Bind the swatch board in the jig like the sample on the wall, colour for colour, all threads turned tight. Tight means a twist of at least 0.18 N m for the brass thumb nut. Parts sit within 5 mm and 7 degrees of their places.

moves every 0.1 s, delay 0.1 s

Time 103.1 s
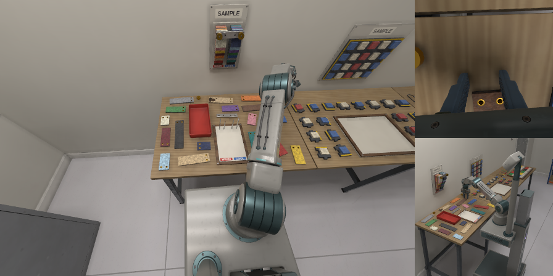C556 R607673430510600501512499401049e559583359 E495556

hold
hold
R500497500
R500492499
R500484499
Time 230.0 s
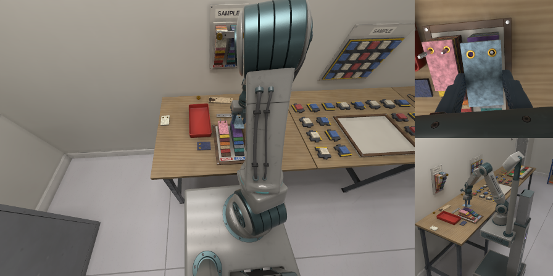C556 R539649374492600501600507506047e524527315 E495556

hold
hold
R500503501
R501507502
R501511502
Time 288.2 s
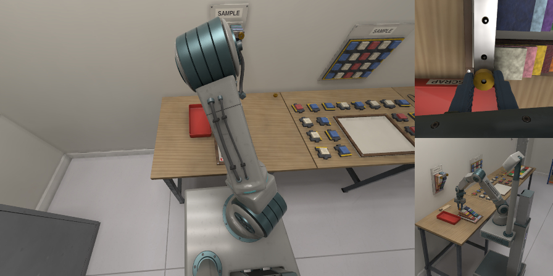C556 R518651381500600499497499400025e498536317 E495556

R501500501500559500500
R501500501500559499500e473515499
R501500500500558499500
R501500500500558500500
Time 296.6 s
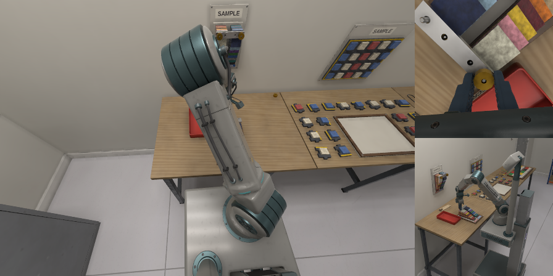C556 R518651382501600499430500429026e493538317 E495556

R501501500500536500500
R501501500500520499500
hold
hold
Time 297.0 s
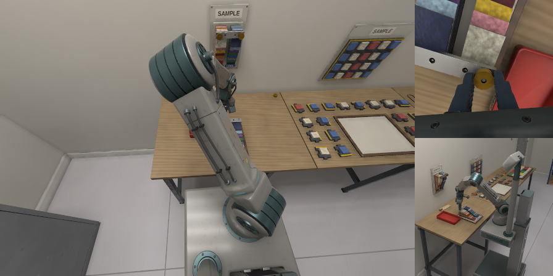C556 R518651382501600500410501455025e489540316 E495556

hold
R501501500500500500517
hold
hold
R500500500
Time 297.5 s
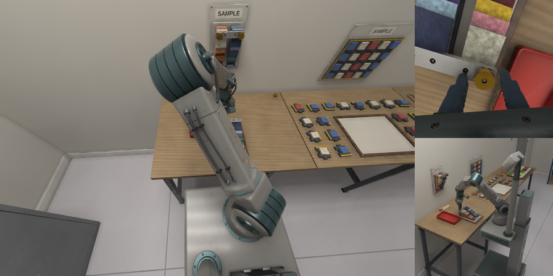C556 R518651382501600500410501456042e489541316 E495556

hold
hold
R500491500
R501483500500499500500
R506478503500495500500
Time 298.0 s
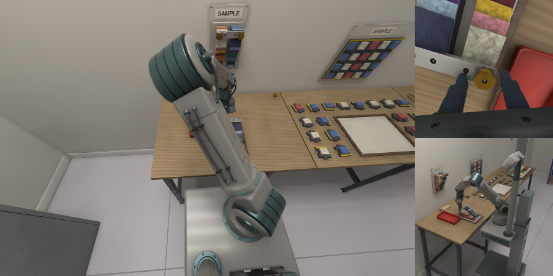C556 R518649382501600500411501455042e490539315 E495556

R513480508499489499500
R525488517497480498500
R536496525497471497518
R546500531497465497500
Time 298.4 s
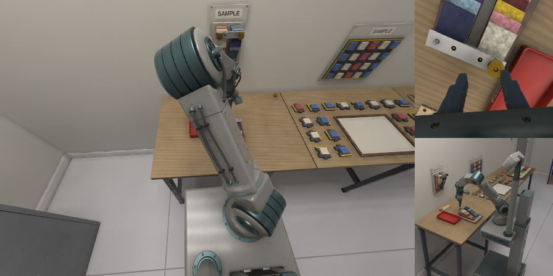C556 R526642387503600497422501437045e496539320 E495556

R550500534497462496500e525514535
R552500535497462496500e526516534
R551500536498462495500
R551500536499462495500
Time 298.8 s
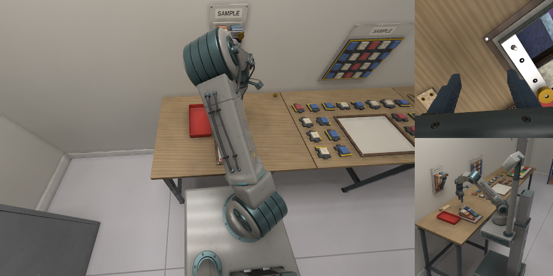C556 R546643401510599496466499406060e508545334 E495556

R551499536500461495500
R551500537501461495500
R551500537502462495500
R551499537502462495500
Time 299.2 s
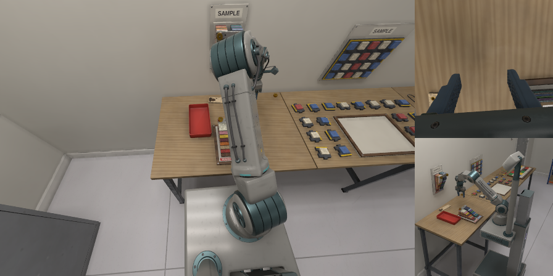C556 R565643414517599502514499401060e518549341 E495556

R550499537503462495500
R549499538504462496500
R549501538504461496500
R549506538504461496500
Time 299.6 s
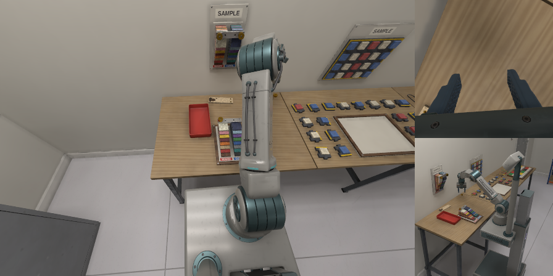C556 R588642432518597516569500428060e542557349 E495556

R547514537505462497500
R543526535505463498500
R538534532505466499500
R528531524504474499500
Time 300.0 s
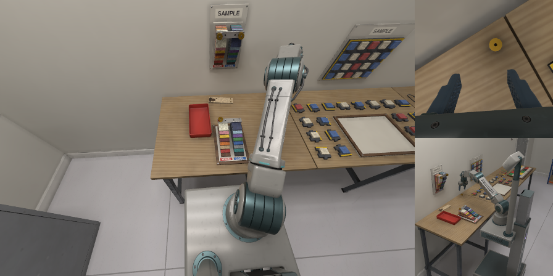C556 R606648445510595528595499468060e560570353 E495556

R517521515503483500500
R506509507502491500500
R501504503
hold
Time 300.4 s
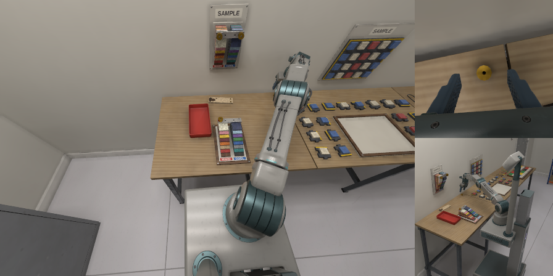C556 R614658452502594533600500495060e573588355 E495556

hold
hold
hold
R500506500500500500460
R500513500500500500460
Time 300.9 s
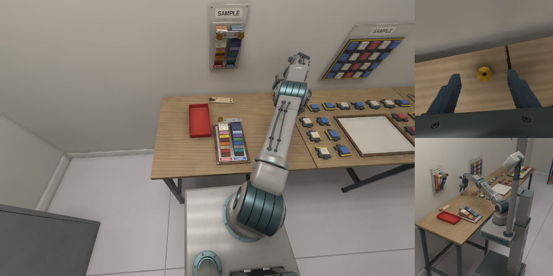C556 R614658452502594534600500495060e573588356 E495556

R500518500500500500461
R499518500
R500517500
R500515500
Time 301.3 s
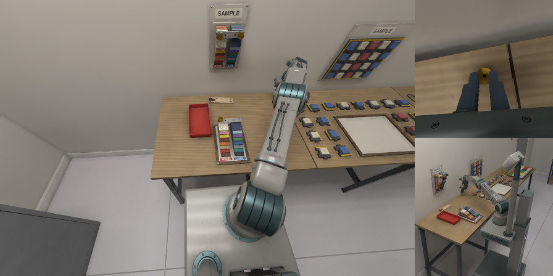C556 R614664452502594534600500495013e573591356 E495556

R500511500
R500507499
R500504498
R500502496
